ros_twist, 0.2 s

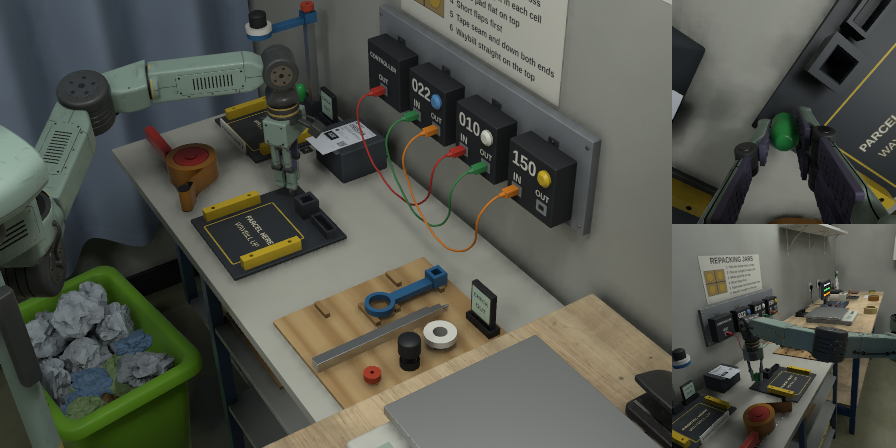R 821 -24 58, 0 0 -100, -97 -23 0, 24. Camera -363 -1208 1165, 60 54 -60, 64 -77 -6

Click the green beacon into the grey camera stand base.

twist: {linear: {x: -0.006, y: 0.003, z: -0.017}, angular: {x: 0.00, y: 0.00, z: 0.00}}
gripper: {position: 0.014}
